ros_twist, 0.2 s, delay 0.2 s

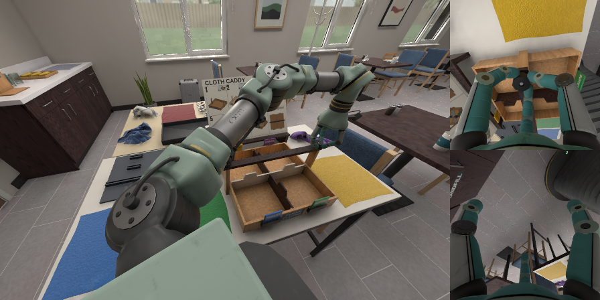R 335 -408 241, 0 0 -100, 0 100 0, 142, tips 0 -82 147, 71 41 147, -71 41 147. L 641 273 176, 0 0 -100, 9 -100 0, 20, tips 0 13 142, 19 -9 144, -20 -4 144. Base. Head 58 40. Camera 71 70 548, 40 65 -64, 85 -53 0

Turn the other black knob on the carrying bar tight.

right_twist: {linear: {x: 0.000, y: 0.000, z: 0.000}, angular: {x: 0.00, y: 0.00, z: 0.00}}
right_gripper: {position: 0.142}
right_thumb: {thumb_x: 0.000, thumb_y: 0.000, thumb_z: 0.000}
right_index: {index_x: 0.000, index_y: 0.000, index_z: 0.000}
right_middle: {middle_x: 0.000, middle_y: 0.000, middle_z: 0.000}
left_twist: {linear: {x: -0.007, y: 0.016, z: 0.009}, angular: {x: 0.00, y: 0.00, z: 0.00}}
left_gripper: {position: 0.025}
left_thumb: {thumb_x: 0.000, thumb_y: 0.018, thumb_z: 0.005}
left_index: {index_x: 0.035, index_y: -0.024, index_z: 0.011}
left_middle: {middle_x: -0.040, middle_y: -0.010, middle_z: 0.011}
cmd_vel: {linear: {x: 0.000, y: 0.000}, angular: {z: 0.00}}
head: {pan: 0.00, tilt: 0.00}
